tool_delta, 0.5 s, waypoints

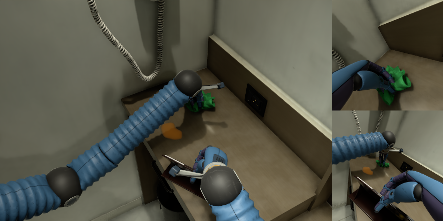R 53 760 512, -30 91 29, 41 -15 90, 22, tips 15 15 145, 23 52 142, 6 53 142, -11 50 138. L 90 820 852, 25 97 7, 15 3 -99, 1, tips 11 -36 144, 23 -49 142, 6 -54 143, -10 -45 138. Camera 846, -3 71 71, 100 5 0

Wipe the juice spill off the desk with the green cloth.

R500500501500500500485t500503501i500498500m500498499r500498499 L438554472496501514499t509455487i495522488m499518492r501506497
